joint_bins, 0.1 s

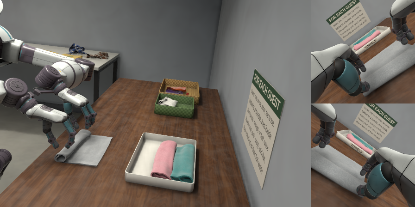R joints 134 74 -107 129 36 -57 72, 712 -298 865, 27 -1 -96, 96 4 27, 32, tips 21 32 153, 29 84 155, 6 84 154. L joints 111 22 -82 117 27 -94 81, 719 -117 864, 27 -1 -96, -96 10 -27, 32, tips 21 -32 153, 30 -85 155, 6 -84 154. Torso joints 291. Base. Camera 1151 -1237 1402, -10 94 -33, 99 14 9

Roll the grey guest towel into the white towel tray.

127 128 128 129 127 128 129 70 128 128 128 128 128 128 128 128 128 129 128 127 129 128 128 129 70 128 128 128 128 128 128 128 128 128 128 128 128 128
